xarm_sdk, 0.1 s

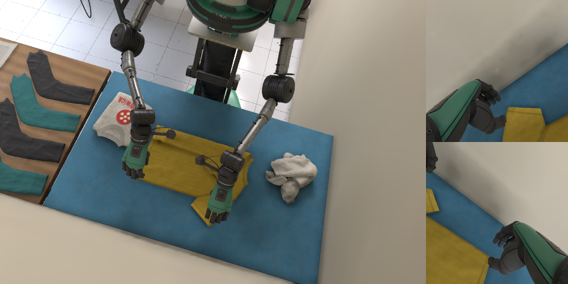R 653 -118 107, 9 1 -100, 100 1 9, 31, tips 15 24 125, 21 70 126, 4 69 125, -13 70 122, -28 72 109. L 721 165 103, 21 0 -98, -98 -1 -21, 32, tips 15 -23 124, 21 -70 125, 4 -71 125, -12 -71 121, -28 -73 109. Base. Camera 829 115 1031, -36 -2 -93, -28 96 9
right.set_servo_cartesian([652.9, -118.1, 106.6, 174.9, -0.8, 90.5])
right.set_gripper_position(270)
right.move_thumb(14.9, 24.0, 124.9)
right.move_index(21.2, 69.7, 125.6)
right.move_middle(4.1, 69.4, 125.4)
right.move_ring(-12.6, 69.6, 121.6)
right.move_little(-27.7, 71.6, 109.1)
left.set_servo_cartesian([720.8, 164.8, 102.8, -168.0, -0.1, -89.5])
left.set_gripper_position(288)
left.move_thumb(15.2, -23.1, 124.4)
left.move_index(21.0, -70.4, 125.5)
left.move_middle(3.7, -70.6, 125.5)
left.move_ring(-12.5, -70.6, 121.5)
left.move_little(-27.6, -72.7, 109.2)
base.move(0.0, 0.0, 0.0)

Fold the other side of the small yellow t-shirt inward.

right.set_servo_cartesian([652.0, -118.0, 107.3, 174.9, -0.8, 90.5])
right.move_thumb(14.8, 24.1, 124.9)
right.move_index(21.3, 69.8, 125.7)
right.move_middle(4.0, 69.0, 125.3)
right.move_ring(-12.8, 69.1, 121.5)
right.move_little(-27.8, 70.9, 109.2)
left.set_servo_cartesian([719.9, 164.7, 103.5, -167.9, -0.1, -89.5])
left.set_gripper_position(287)
left.move_thumb(15.2, -23.2, 124.4)
left.move_index(21.2, -70.8, 124.9)
left.move_ring(-12.0, -71.2, 121.6)
base.move(18.4, 0.0, 0.0)
